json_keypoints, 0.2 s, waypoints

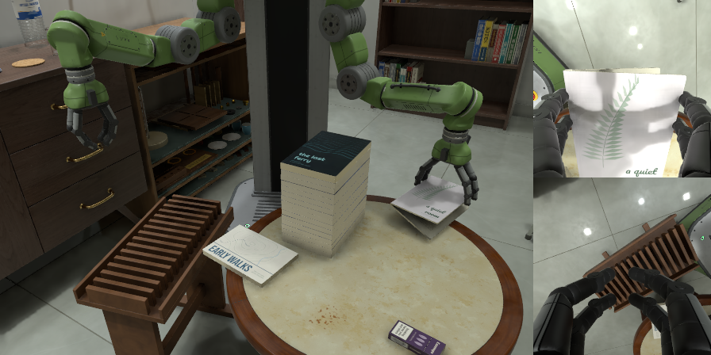R 478 -409 725, 0 0 -100, -75 67 0, 15, tips 18 -16 146, 18 16 146, -18 15 147, -18 -15 147. L 289 467 521, -1 0 -100, 63 78 0, 126, tips 19 73 146, 18 -70 147, -18 -71 147, -18 73 146. Base. Camera 1378 157 1150, -86 -15 -49, -15 99 -4
{"right": {"points": [477.8, -409.7, 845.4, 490.7, -421.0, 725.4, 464.6, -397.7, 725.5], "thumb": [18.4, -15.5, 146.4], "index": [18.4, 15.5, 146.4], "middle": [-18.4, 15.4, 146.7], "ring": [-18.4, -15.4, 146.7]}, "left": {"points": [289.6, 467.3, 641.4, 334.7, 524.2, 521.1, 242.8, 410.6, 521.7], "thumb": [18.8, 73.4, 145.6], "index": [18.4, -70.5, 146.9], "middle": [-18.4, -70.8, 146.7], "ring": [-18.4, 72.7, 145.6]}, "base": [0.0, 0.0, 0.000]}

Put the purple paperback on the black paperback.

{"right": {"points": [477.1, -410.0, 845.2, 490.8, -421.8, 725.3, 464.3, -398.2, 725.2], "thumb": [18.4, -15.7, 146.4], "index": [18.4, 15.9, 146.9], "middle": [-18.4, 15.1, 146.8], "ring": [-18.4, -15.9, 146.7]}, "left": {"points": [289.5, 467.7, 645.1, 331.9, 519.2, 525.2, 247.7, 416.0, 525.0], "thumb": [18.8, 50.0, 150.4], "index": [18.4, -26.2, 150.2], "middle": [-18.4, -26.8, 150.6], "ring": [-18.4, 24.8, 150.4]}, "base": [0.3, 0.6, -0.001]}
